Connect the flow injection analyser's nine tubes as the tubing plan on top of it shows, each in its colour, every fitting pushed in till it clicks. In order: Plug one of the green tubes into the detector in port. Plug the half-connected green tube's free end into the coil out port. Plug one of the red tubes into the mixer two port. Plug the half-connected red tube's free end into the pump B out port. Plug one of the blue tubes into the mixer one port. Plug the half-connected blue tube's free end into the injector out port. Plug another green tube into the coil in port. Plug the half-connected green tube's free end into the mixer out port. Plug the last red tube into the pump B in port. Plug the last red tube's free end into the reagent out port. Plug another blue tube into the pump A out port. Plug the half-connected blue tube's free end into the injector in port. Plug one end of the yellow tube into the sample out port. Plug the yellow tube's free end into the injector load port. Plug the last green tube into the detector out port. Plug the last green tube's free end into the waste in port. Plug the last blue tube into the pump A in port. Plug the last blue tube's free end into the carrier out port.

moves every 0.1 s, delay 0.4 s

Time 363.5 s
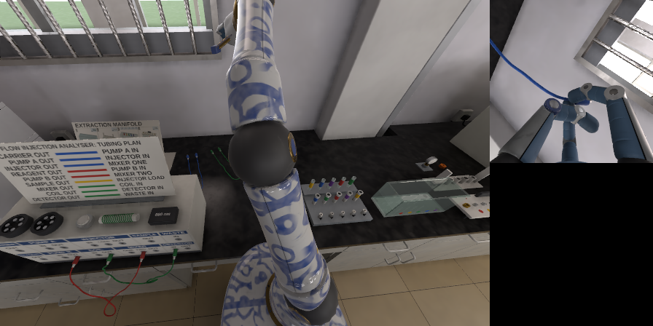C547 R493538423475546585487411544013t500528601i508499628m492500629e510545296 E495547

hold
hold
hold
B496500500
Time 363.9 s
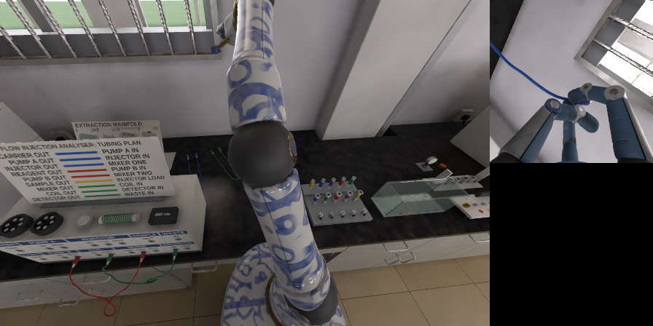C547 R493538423475546585487411544013t500528602i508499628m492500629e510545296 E495547

B487502500
R500498498 B476505500
B465507501
B455509501
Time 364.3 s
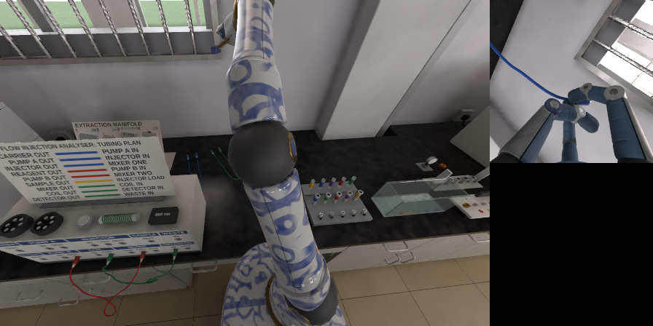C547 R493538423475546585487411544013t500528601i508499628m492500629e510545296 E495547

B447511500
B442512500
B440512501
B439512501
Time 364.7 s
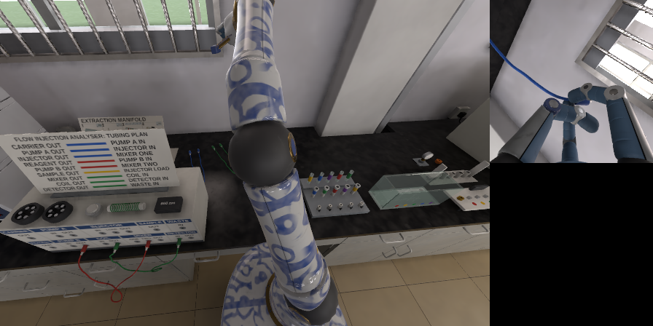C547 R493538423475546585487411544014t500528601i508499628m492500629e510545296 E495547

B440511501
B446510501
B452510501
B461508500
